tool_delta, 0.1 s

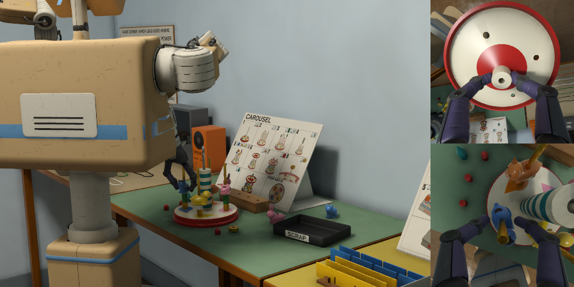R -114 477 1831, 20 94 28, 82 0 -58, 38, tips 0 -28 146, 0 27 146. L -530 230 1938, 0 100 0, -42 0 91, 22, tips 0 18 146, 0 -20 146. Base. Camera 1356, -1 18 98, 100 3 0

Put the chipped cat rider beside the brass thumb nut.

R500500500500500500494t500505500i500495500 L500500500500500500485t500478490i500531485
